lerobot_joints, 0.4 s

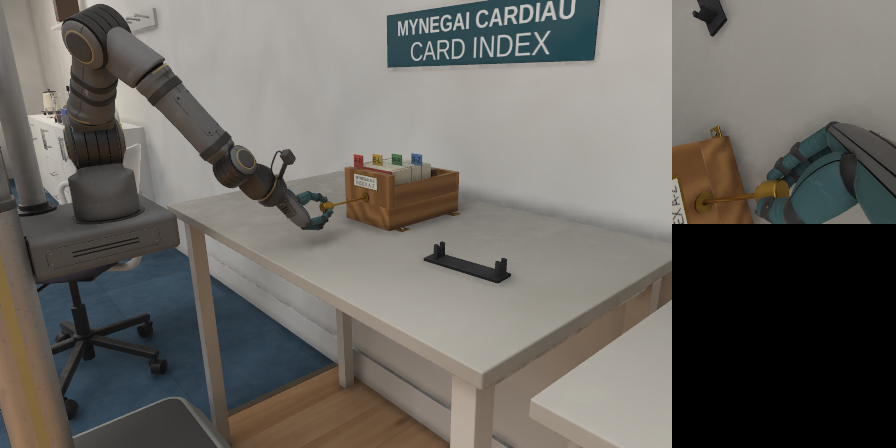R joints 98 37 40 120 83 20 9, 408 -323 61, 98 18 -11, -3 -42 -91, 15, tips 13 22 105, 18 49 106, 4 50 106. Torso joints 494. Base. Camera -179 -1151 344, 57 77 -30, 79 -61 -4
{"j1.pos": 97.8, "j2.pos": 37.2, "j3.pos": 39.9, "j4.pos": 120.2, "j5.pos": 83.2, "j6.pos": 20.2, "j7.pos": 8.7, "grip.pos": 18, "thumb_x.pos": 13.0, "thumb_y.pos": 22.0, "thumb_z.pos": 104.5, "index_x.pos": 18.1, "index_y.pos": 48.8, "index_z.pos": 106.1, "middle_x.pos": 3.8, "middle_y.pos": 50.1, "middle_z.pos": 106.0, "t1.pos": 493.7, "forward.pos": 0.0, "left.pos": 0.0, "turn_left.pos": 0.0}

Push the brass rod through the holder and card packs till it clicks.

{"j1.pos": 86.6, "j2.pos": 43.6, "j3.pos": 40.6, "j4.pos": 109.8, "j5.pos": 82.6, "j6.pos": 12.6, "j7.pos": 14.8, "grip.pos": 0, "thumb_x.pos": 14.9, "thumb_y.pos": 34.6, "thumb_z.pos": 101.4, "index_x.pos": 17.1, "index_y.pos": 37.8, "index_z.pos": 102.0, "middle_x.pos": 4.0, "middle_y.pos": 48.5, "middle_z.pos": 104.8, "t1.pos": 493.7, "forward.pos": 0.0, "left.pos": 0.2, "turn_left.pos": 0.0}
